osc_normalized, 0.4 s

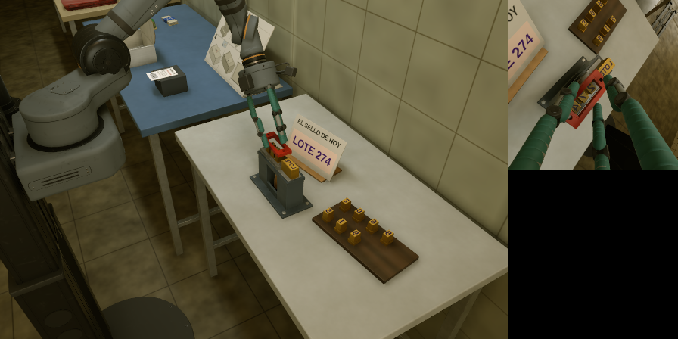R 546 -44 976, 0 -58 -82, 0 -82 58, 49. Base. Camera 100 -821 1601, 34 70 -63, 89 -45 -3

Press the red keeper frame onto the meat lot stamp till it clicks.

[0.004, -0.001, -0.021, 0.000, 0.000, 0.000, 0.84, 0.000, 0.000, 0.000]
